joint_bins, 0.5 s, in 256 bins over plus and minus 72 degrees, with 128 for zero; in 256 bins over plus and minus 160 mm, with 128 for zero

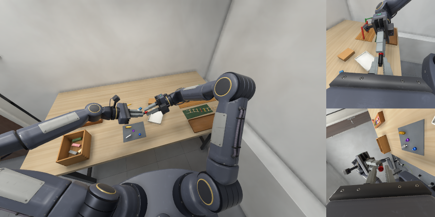R joints -4 43 -1 93 58 75 157, 456 25 191, -24 94 -24, -23 -30 -93, 24. L joints 57 42 72 116 -1 30 106, 445 64 191, 23 -85 -47, -97 -26 0, 13. Torso joints 425. Camera 50 -10 676, 65 -9 -76, -14 -99 0

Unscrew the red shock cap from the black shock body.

128 128 128 128 128 128 128 3 128 128 128 128 128 128 128 1 128
